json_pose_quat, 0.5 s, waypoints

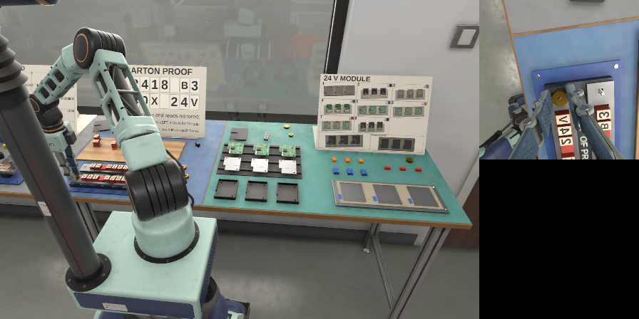R 371 463 45, 1 0 -100, 99 13 1, 23. Base. Camera -451 -235 746, 80 10 -59, 11 -99 -2
{"arm": {"position": [0.371, 0.463, 0.045], "rotation": [0.002, 0.658, 0.753, 0.004], "gripper": 0.023}, "base": [0.000, 0.000, 0.000]}

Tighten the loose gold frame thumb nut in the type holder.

{"arm": {"position": [0.374, 0.463, 0.045], "rotation": [0.000, 0.816, 0.578, 0.004], "gripper": 0.015}}
